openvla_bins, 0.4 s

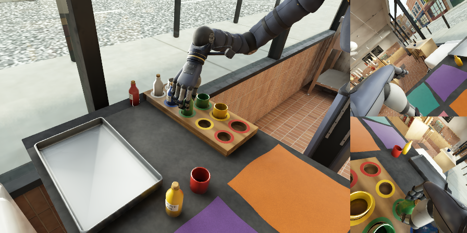R 48 -45 748, -4 80 60, -47 52 -72, 33, tips 15 23 125, 21 71 126, 4 71 125, -13 66 122, -28 68 109. L 419 31 249, -41 83 37, 77 10 63, 96, tips 15 12 123, 21 -106 124, 4 -106 125, -13 -107 122, -28 -104 102. Base. Camera 479, 4 -80 -60

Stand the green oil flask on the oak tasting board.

128 128 128 128 128 128 114 128 121 128 128 135 128 128 134 128 128 132 128 128 132 128 128 128 128 128 128 128 255 128 128 128 128 128 128 128 128 128 128 128 128 128 128 128 128 128 128
